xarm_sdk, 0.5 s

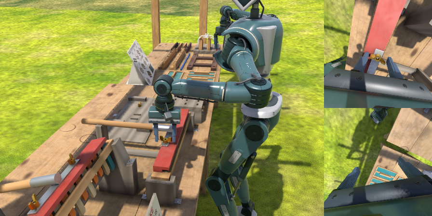R 266 -381 266, -1 0 -100, 64 77 -1, 110. L 195 580 144, 1 0 -100, 93 37 1, 52. Base. Camera -235 1397 703, 43 -80 -43, -89 -46 -3
right.set_servo_cartesian([266.5, -381.1, 266.1, -179.7, -0.2, 140.3])
right.set_gripper_position(850)
left.set_servo_cartesian([195.0, 579.8, 143.9, 179.6, 0.1, 111.7])
left.set_gripper_position(401)
base.move(0.0, 0.0, 0.0)

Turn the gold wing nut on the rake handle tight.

right.set_servo_cartesian([266.5, -381.1, 265.9, -179.6, -0.2, 140.3])
left.set_servo_cartesian([194.4, 580.2, 143.8, 179.5, 0.1, 173.8])
left.set_gripper_position(83)
base.move(0.1, 0.0, 0.0)
